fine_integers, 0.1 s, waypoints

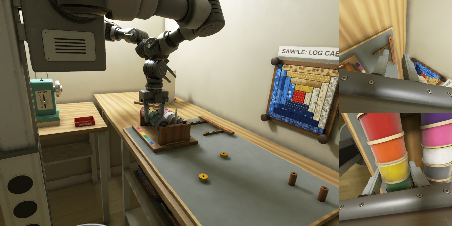R 367 -19 905, 0 0 -100, 100 -8 0, 57. L 581 194 1036, 61 -36 -71, 62 -34 71, 30. Base. Camera -32 -771 1206, 51 80 -31, 85 -52 4
36672,-1889,90516,-23089,-21300,85,5703,58110,19449,103637,20804,12203,4888,2959,0,0,0

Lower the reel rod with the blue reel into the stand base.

36667,-1888,89751,-23000,-21389,77,4732,58109,19447,103633,20698,12127,4930,2958,-1,1,4
